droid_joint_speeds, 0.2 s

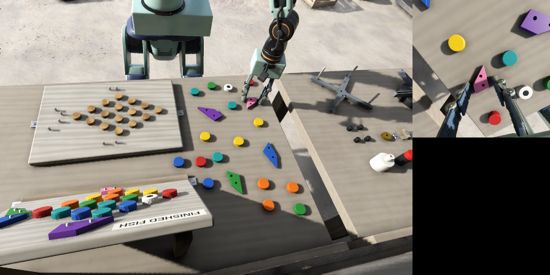R joints -41 37 7 119 -10 25 70, 312 308 25, -1 0 -100, -24 -97 0, 51. Torso joints 350. Base. Camera 868 -23 639, -53 18 -83, 14 98 13

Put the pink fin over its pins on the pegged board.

[0.00, 0.00, 0.00, 0.00, 0.00, 0.00, 0.00, 0.91, 0.000, 0.000, 0.000, 0.00]
